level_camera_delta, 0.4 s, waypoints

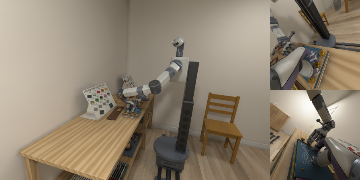R 25 541 1330, -32 74 -58, -36 -67 -65, 9, tips 16 38 121, 24 61 125, 7 61 125, -10 40 66, -21 39 59. L -20 534 1218, 0 100 0, -83 0 -56, 17, tips 16 -28 124, 24 -61 126, 6 -60 125, -11 -43 56, -22 -42 51. Base. Camera 590, 1 25 97, 100 -5 0

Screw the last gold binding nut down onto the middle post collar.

R499514503502501500530t498470505i500500500m500500500r500500500l500500500 L499501499500530499508t500503499i500495500m500495500r500500500l500500500 B500500500
